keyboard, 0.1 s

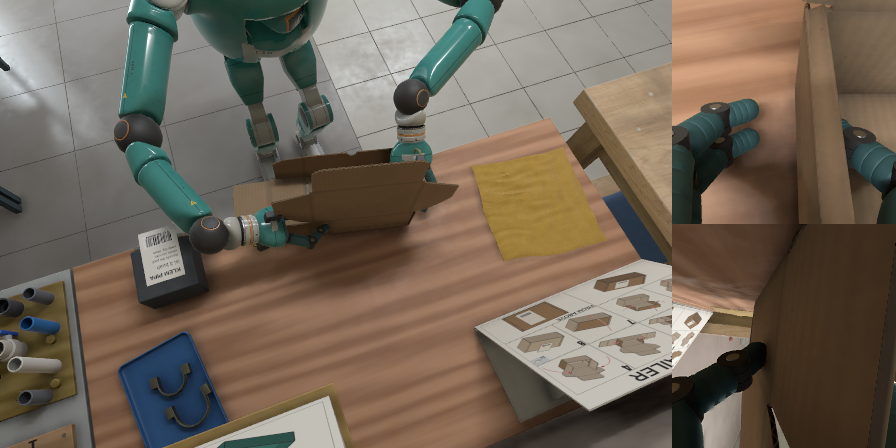R -23 806 317, 88 38 28, -36 16 92, 0, tips 0 -19 143, 12 -1 143, -12 -7 142. L 181 841 373, 8 70 -71, -100 4 -8, 45, tips 0 37 145, 12 -26 147, -12 -25 146. Base. Camera 1646, 1 93 36, 100 -1 0

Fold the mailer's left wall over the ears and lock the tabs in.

L> a2 r5 w3 i3 q1 l1
